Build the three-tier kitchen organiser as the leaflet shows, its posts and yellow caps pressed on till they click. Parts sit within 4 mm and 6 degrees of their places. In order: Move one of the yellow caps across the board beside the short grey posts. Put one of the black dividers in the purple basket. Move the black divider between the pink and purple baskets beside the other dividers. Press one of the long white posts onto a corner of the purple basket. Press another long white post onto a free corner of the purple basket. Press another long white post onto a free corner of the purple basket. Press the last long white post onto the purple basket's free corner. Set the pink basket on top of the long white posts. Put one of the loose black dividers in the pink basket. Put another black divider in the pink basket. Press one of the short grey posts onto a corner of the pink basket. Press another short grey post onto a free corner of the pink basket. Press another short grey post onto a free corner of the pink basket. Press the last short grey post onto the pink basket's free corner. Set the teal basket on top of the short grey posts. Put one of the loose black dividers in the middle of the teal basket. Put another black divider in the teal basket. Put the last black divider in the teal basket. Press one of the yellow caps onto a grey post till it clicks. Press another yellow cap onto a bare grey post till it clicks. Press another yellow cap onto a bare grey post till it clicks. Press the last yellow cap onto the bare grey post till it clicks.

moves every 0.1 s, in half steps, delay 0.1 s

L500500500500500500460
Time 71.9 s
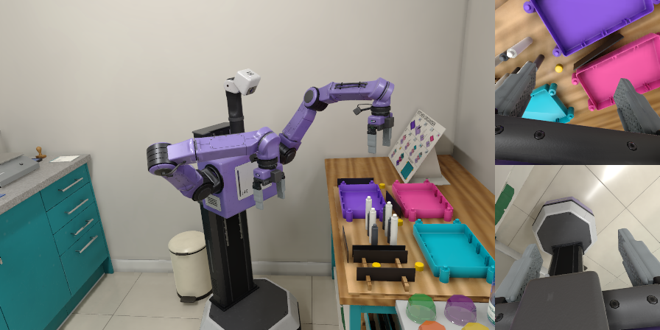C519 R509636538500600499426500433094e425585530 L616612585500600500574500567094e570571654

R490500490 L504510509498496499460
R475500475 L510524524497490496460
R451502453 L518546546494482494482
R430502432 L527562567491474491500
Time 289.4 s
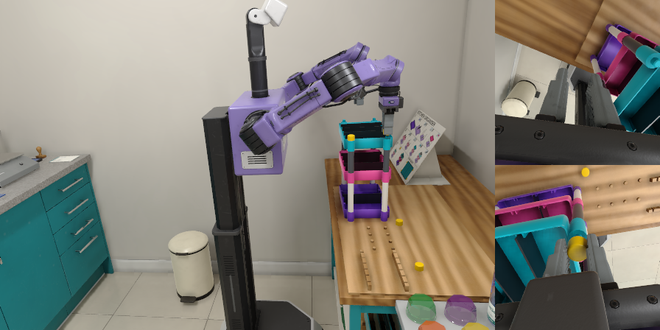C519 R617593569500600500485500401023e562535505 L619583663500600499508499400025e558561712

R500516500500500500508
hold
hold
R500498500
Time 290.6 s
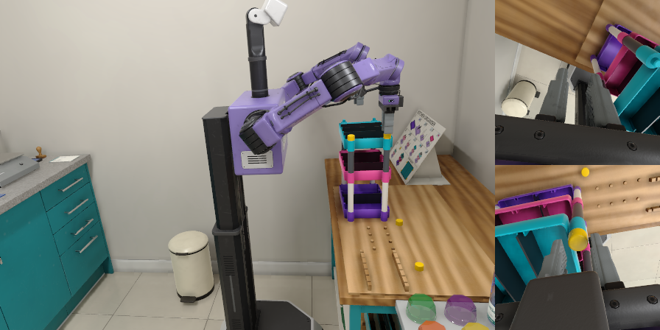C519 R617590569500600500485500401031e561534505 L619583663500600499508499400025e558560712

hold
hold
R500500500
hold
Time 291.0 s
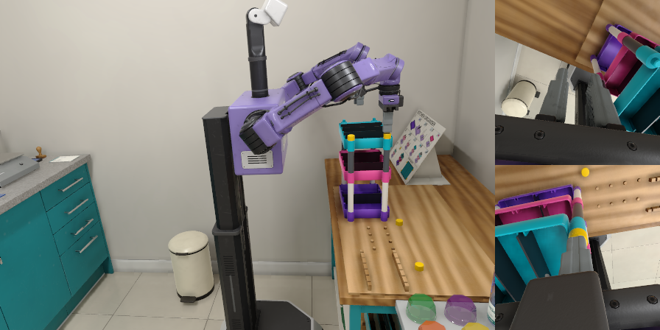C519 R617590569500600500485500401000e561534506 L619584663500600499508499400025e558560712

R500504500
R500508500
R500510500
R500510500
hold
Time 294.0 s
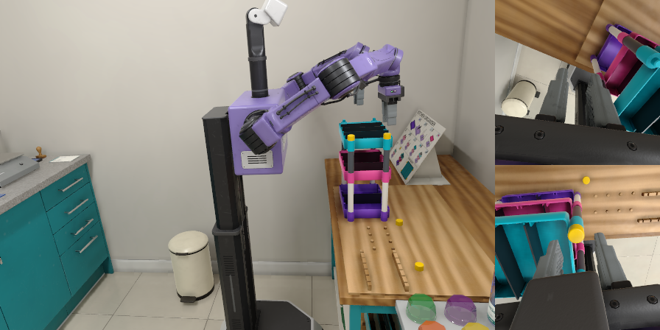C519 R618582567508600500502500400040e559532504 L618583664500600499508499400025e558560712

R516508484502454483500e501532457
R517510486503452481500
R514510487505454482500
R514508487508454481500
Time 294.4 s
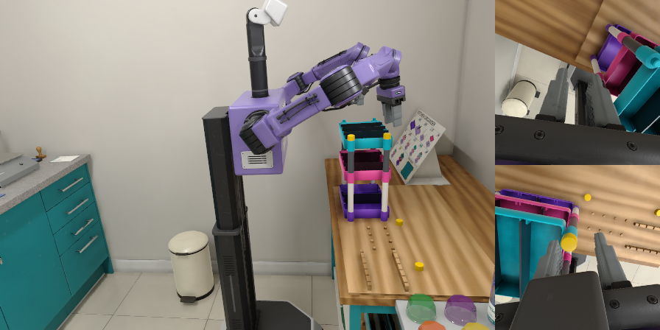C519 R621583565517598505529500404040e559537497 L619584663500600499508499400025e558560712

R514508487507454483500
R514508487509454484500
R513508489509452484500e496548457
R513508489511454483500e496552457
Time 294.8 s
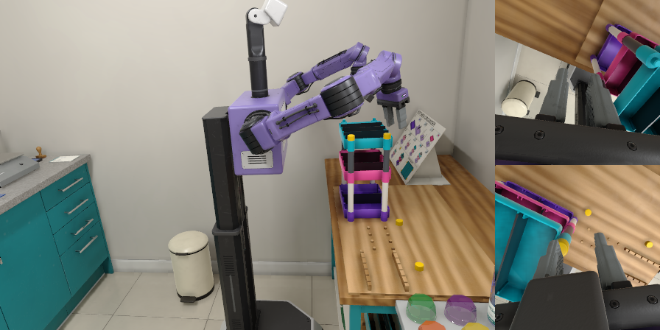C519 R623585563524596515553500415040e558543490 L619583663500600499508499400025e558560712

R512510491513454484500e495554459
R512508491512454486500e494550465
R510508490514452487500
R510510490514452487500
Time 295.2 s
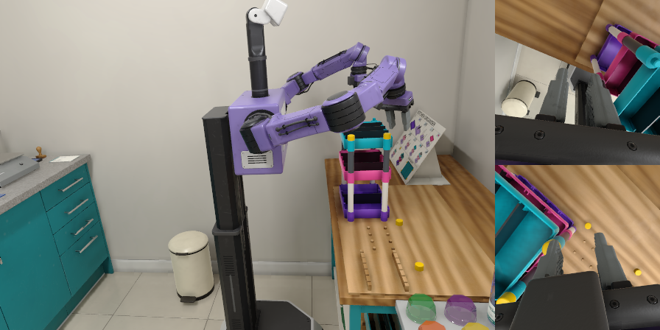C519 R625586561526593528573500432040e558552483 L619583663500600499508499400025e558560712

R510514490516454488500
R509530491516454491500
R507552490516456491500
R505586491515460492500e494576478
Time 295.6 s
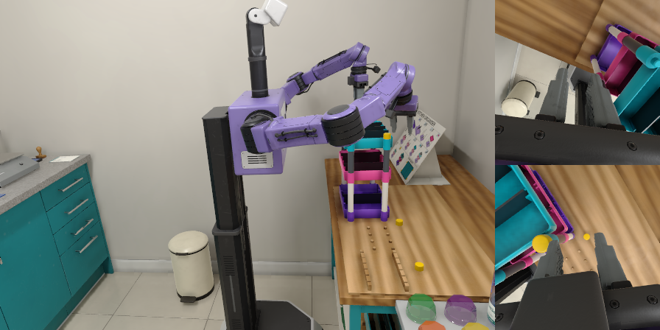C519 R627590560522588542588500453040e556560479 L619583663500600499508499400025e558560712

R505616491513466493500e493586480
R503636495509476496500e493584487
R502644496e491574491
R500648500e491570495
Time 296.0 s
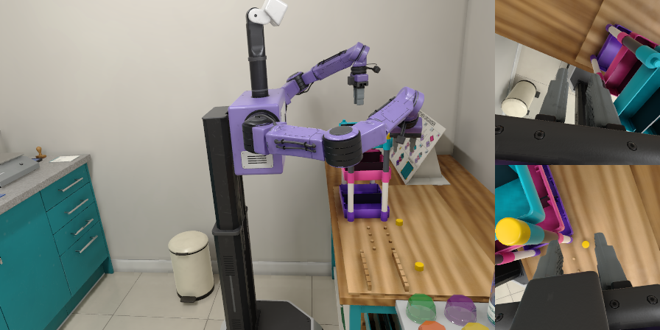C519 R628610559517585551595500468040e555574477 L619584663500600499508499400025e558560712

R498648499500498500500e495566502
R498648499e492564502
R498646499e493564508
R498646499e494560511
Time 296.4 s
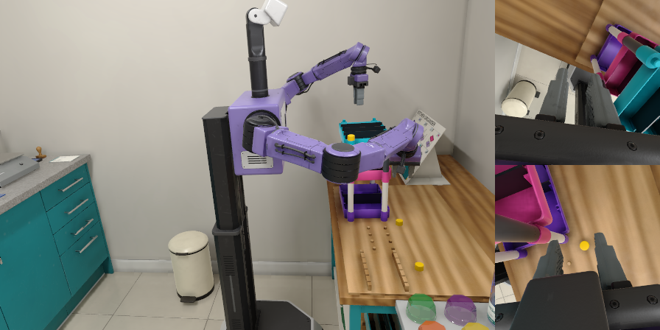C519 R628634559516585551595500469040e554584477 L619583663500600499508499400025e558560712

R500646500e496562516
R500642500e496562520
R498634499e497560523
R498608499e498548521
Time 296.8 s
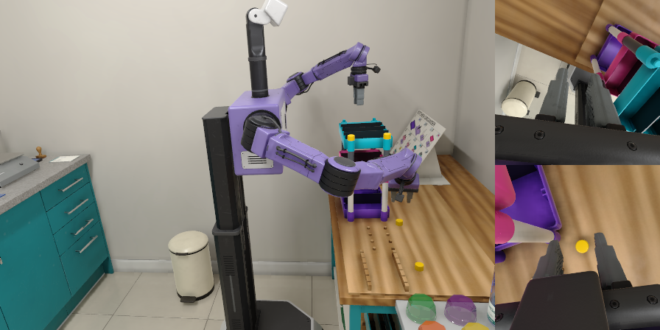C519 R628658559516584551595501469040e554595480 L619583663500600499508499400025e558560712

R499582497e499536518
R500546500
R500522500
hold
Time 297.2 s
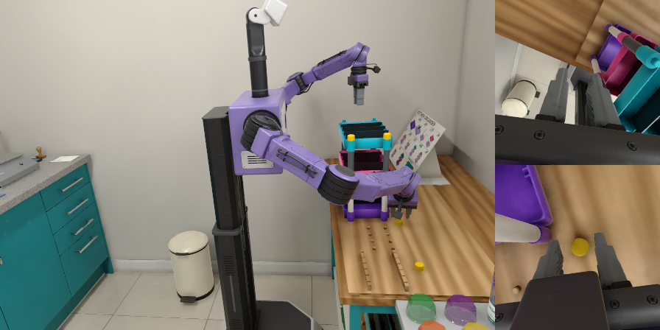C519 R628668559516585551595500469040e553599482 L619584663500600499508499400025e558560712

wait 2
R499514502
R501528503498500499500
R498540504
R499538502
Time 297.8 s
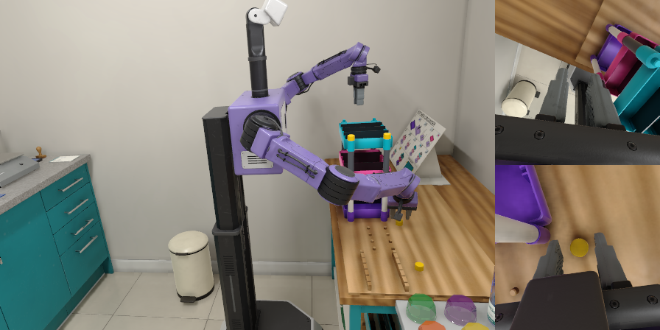C519 R628671559516585551595500469040e554600484 L619583663500600499508499400025e558560712

R500526500
R501514498
hold
R498500499500500500460
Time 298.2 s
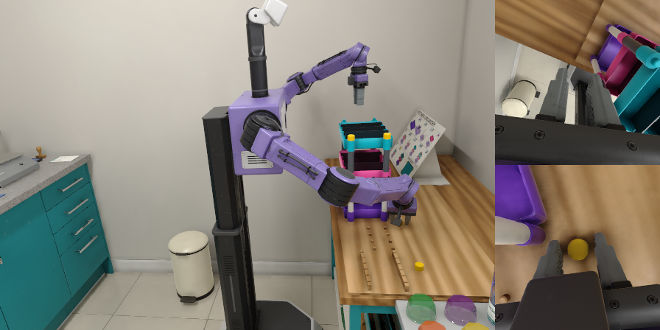C519 R628675559517585550595500469040e554602485 L619584663500600499508499400025e558560712

hold
hold
R500500500
hold
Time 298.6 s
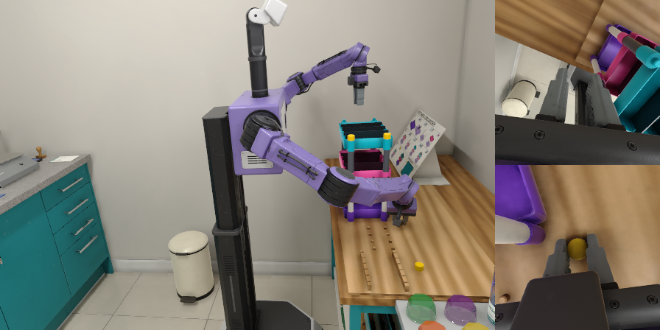C519 R627675559517585550595500469024e554602484 L619584663500600499508499400025e558560712

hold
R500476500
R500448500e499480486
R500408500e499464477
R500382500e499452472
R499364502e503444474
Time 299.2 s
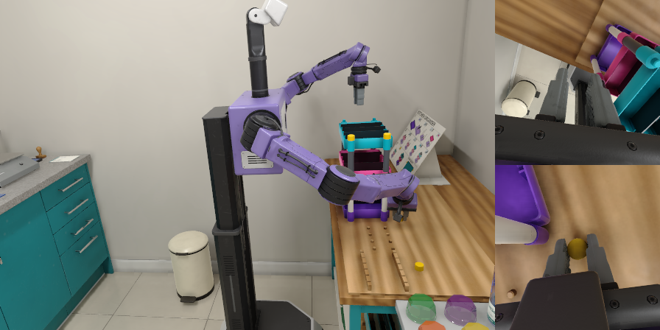C519 R627666559517585550595499469024e554597481 L619584663500600499508499400025e558560712

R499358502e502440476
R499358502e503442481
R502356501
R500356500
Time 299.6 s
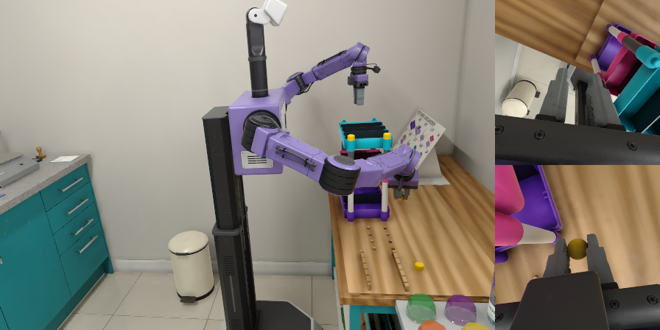C519 R628643559517585550595499469024e554587478 L619583663500600499508499400025e558560712

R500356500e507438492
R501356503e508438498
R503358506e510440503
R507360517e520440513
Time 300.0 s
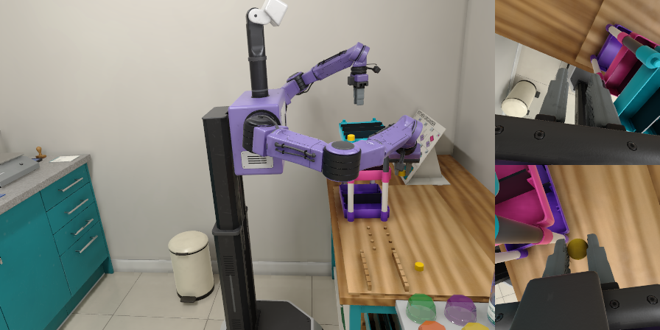C519 R628620559517585550595499469024e555577477 L619584663500600499508499400025e558561712

R514364533e530440532
R524376556
R533394577
R543420601
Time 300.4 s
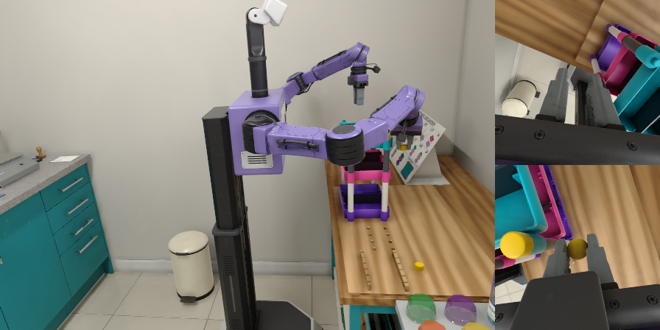C519 R629601563516585550595500469024e559569481 L618583663500600499508499400025e558561712

R548446617e561466606
R547468628e556478615
R539480633e551486621
R525486639
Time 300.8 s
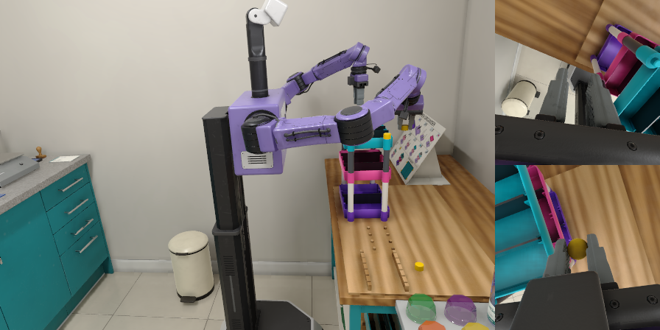C519 R638589583516585550595500469024e571561502 L619583663500600499508499400025e558560712

R511488640
R492488641
R477488640e509484601
R461488636e504486593
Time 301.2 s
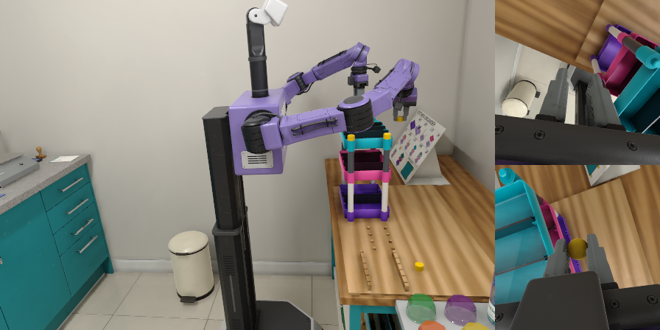C519 R639587606516585550595500469024e574558520 L619584663500600499508499400025e558560712

R451488633e498488588
R446488625e494484583
R447492615e491486579
R458504586
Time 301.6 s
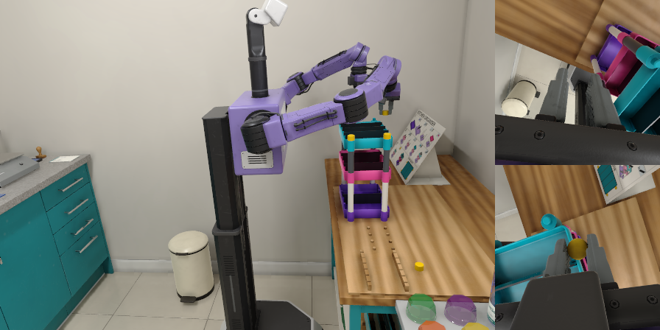C519 R631585627516585550595500469024e574555535 L619584663500600499508499400025e558560712

R474516556
R487518527
hold
hold
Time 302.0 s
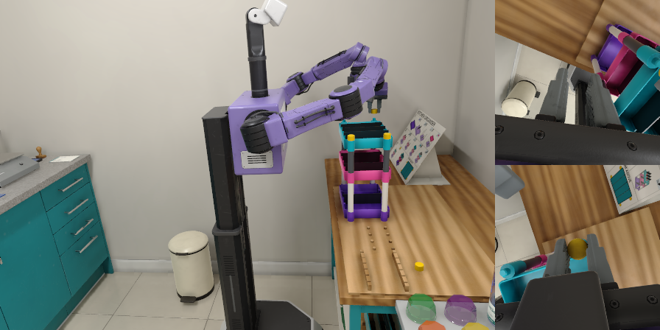C519 R627587637517585550595500469024e573555540 L619584664500600499508499400025e558560712

hold
hold
hold
R501510498
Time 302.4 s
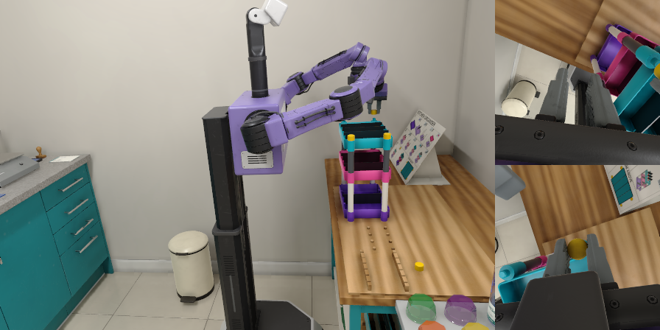C519 R627587637516585550595500469024e573555540 L619583663500600499508499400025e558560712

R500520496
R500526496
R499526497
R501524498
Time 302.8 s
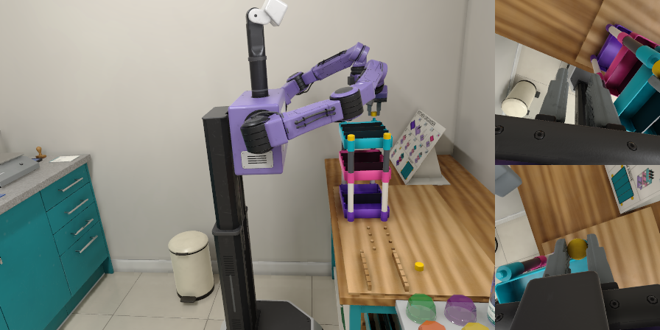C519 R627590637516585550595500469024e574557539 L619584663500600499508499400025e558560712

R500522500500500500510
R500516500500500500508
hold
hold
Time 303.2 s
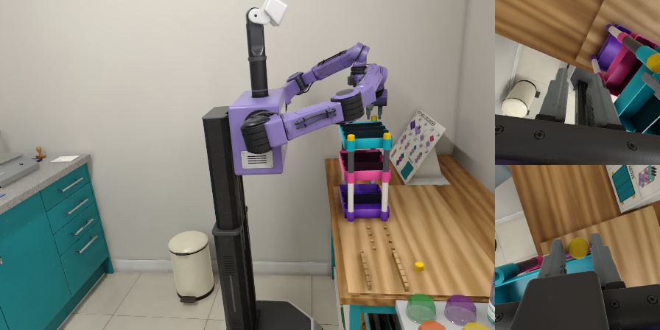C519 R627593637516585550595500469032e574558538 L619584663500600499508499400025e558560712

R498496499
R498480499
R500464500
R500462500491500504500
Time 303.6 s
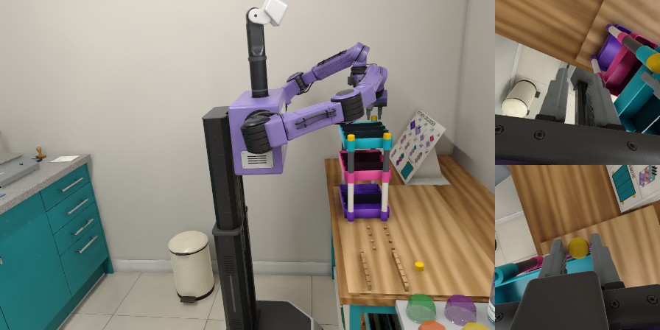C519 R627592637516585550595500469032e574557539 L619584663500600499508499400025e558560712

R500474500480500507500
R498490499469500511500
R498500499471500507500
hold
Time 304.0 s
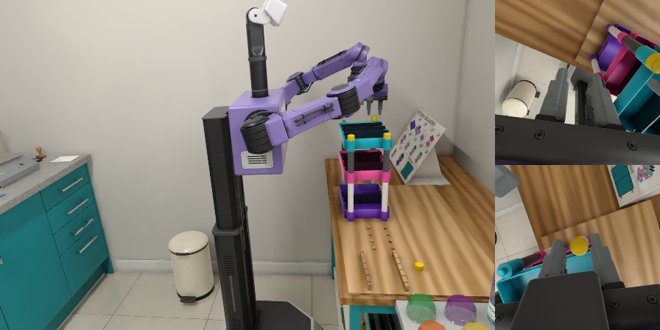C519 R627588637513590541595501469032e571553549 L619583663500600500508500400025e558560712

R500500500492500502500
hold
hold
hold
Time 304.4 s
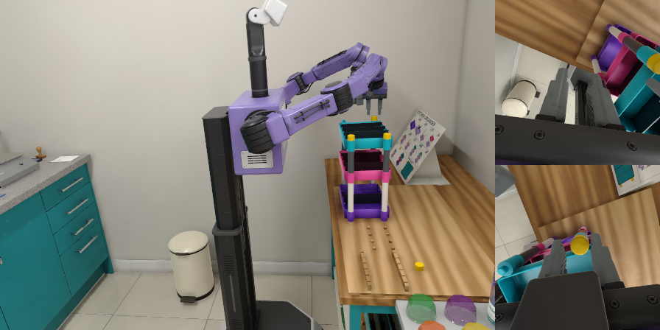C519 R627589637511593535595500469032e569553553 L619583663500600499508499400025e558560712

hold
hold
hold
R490490476500500500509e511496463 L499500497500500500475
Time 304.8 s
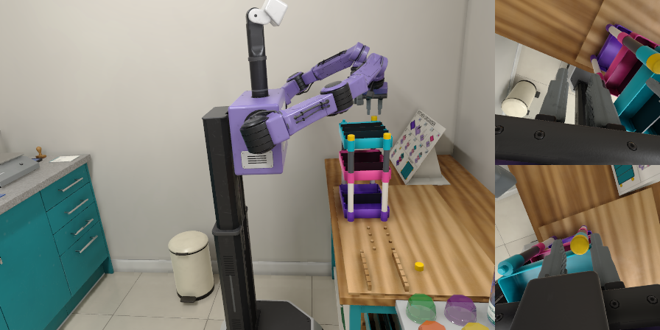C519 R627589637511593535595500469032e569553553 L619584664500600499508499400025e558560712

R482480454e519490431
R476470430497500501500e519482410
R477470417495500502500e514478412 L499498497
R471476398489500503500e507478399
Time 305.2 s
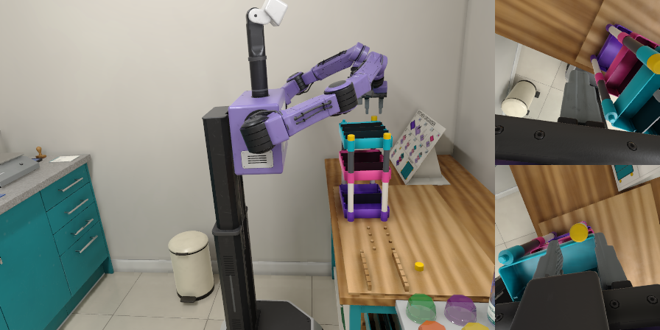C519 R624586630511593535595500469041e572551541 L619584663500600499508499400000e558561712

R465484379489500503500e503478381
R460494364488500505500e496482368
R460502356488500505500e487490364 L500500500
R462506352488500505500e479494370
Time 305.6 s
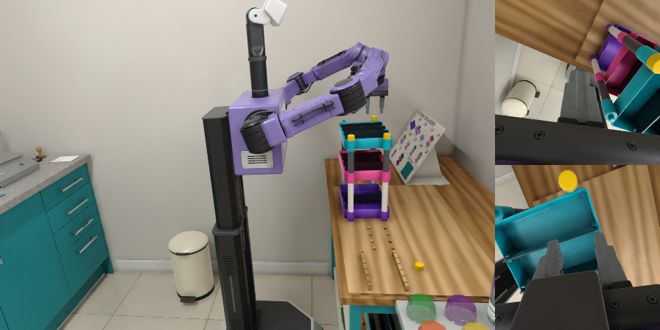C519 R619583611510595530595499469041e572548521 L619584664500600499508499400000e558561712

R464508353488500505500e472498376 L500500496
R465508354488500505500e464500382 L507504479
R469508356488500505500e458504389 L513508455
R473508353488498505500e452506395 L524514422
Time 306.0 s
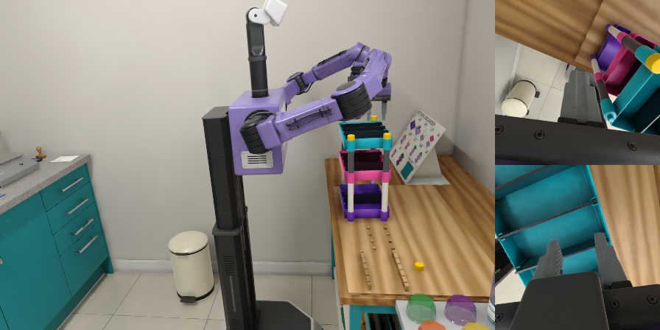C519 R613584587509597524595499469041e566548500 L619584662500600499508499400000e560560711

R477508349488498505500e447508401 L531518396
R481508346488500505500e445510409 L536520383
R484510348488500505500 L534520387
R490510351488500505500 L527522412501500498500
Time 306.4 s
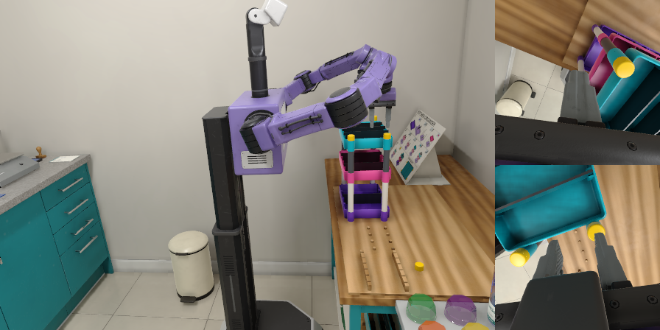C519 R610585563507598518595499469041e557550484 L624587646499600500508500400000e571558702

R494508351488500505500e440512431 L517524443
R500506352488500505500e444516440 L508524473
R505506352488500505500e447520446 L503518490
R514508353488500505500e453518456 L501514498
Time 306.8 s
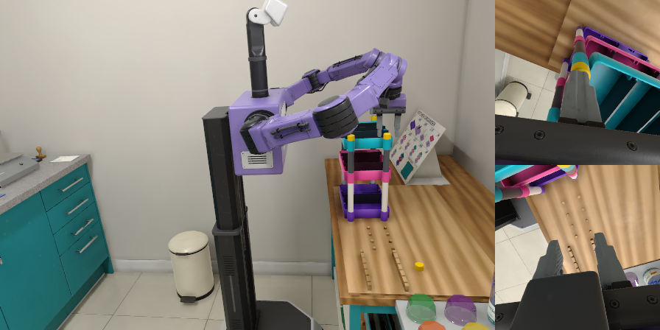C519 R609587539505599513595499469041e548552473 L627590636500600500508500400000e575558698

R519510351488500505500e458518464 L500510500
R524514351489500503500e464520469
R523522353489500503500e467520473
R522542362489500503500e470528475
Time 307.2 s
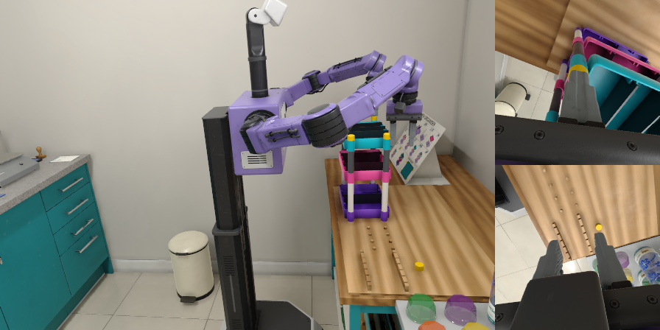C519 R612588515503600507595500469041e541556468 L627592636500600500508500400000e575558698

R521564373489500503500e477536479
R519590394492500502500e479546480
R513612416492500502500e484552482
R510630444e484554484
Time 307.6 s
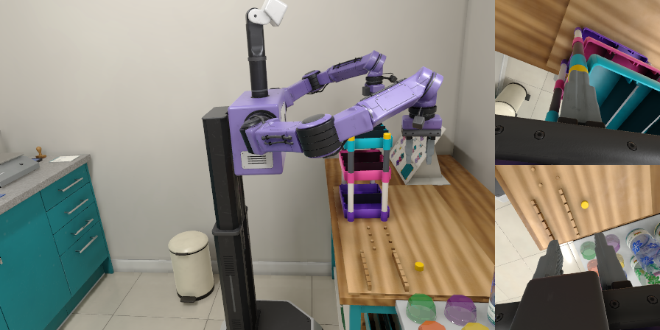C519 R615599495501600502595500469041e538562464 L627592636501600500508500400000e575558698

R505638469e486554488
R503644486e491554491
R500644496e495550497
R501644498e500550500
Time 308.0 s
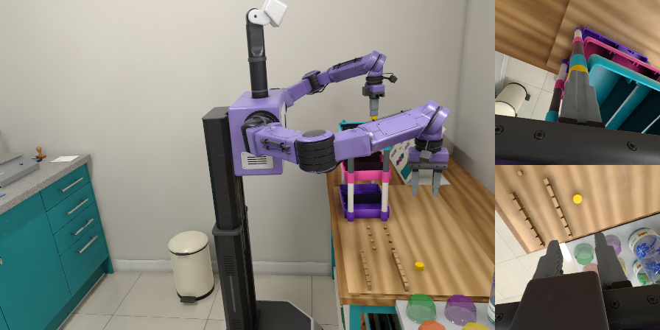C519 R616621490500600500595500469041e536571463 L627592636500600500508500400000e575558698

R500646500e499552502
R500646500
R499644502
R500640500
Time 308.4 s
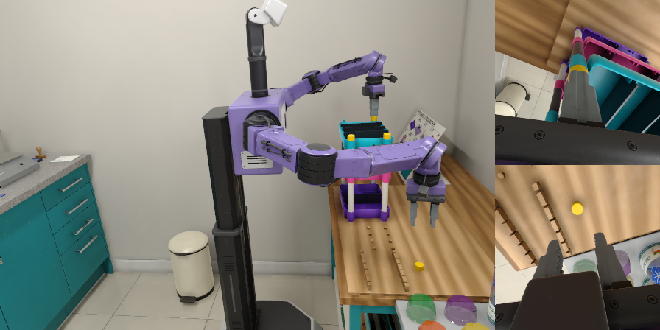C519 R616645490500600500595500469041e537579464 L627592636500600500508500400000e575558698

R502630501
R500608500e515540515
R502580501e509534512
R502546501
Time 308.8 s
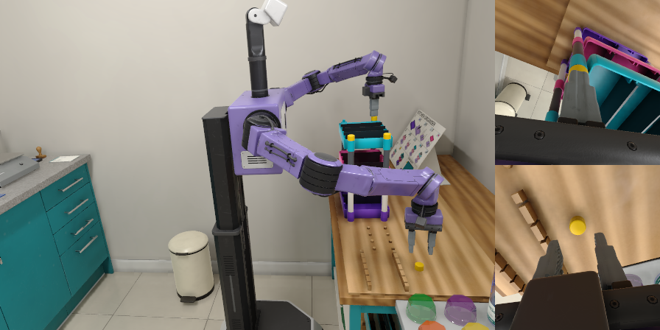C519 R616666490500600500595500469041e540585466 L627592636500600500508500400000e575558698

hold
hold
R500500500
hold
hold
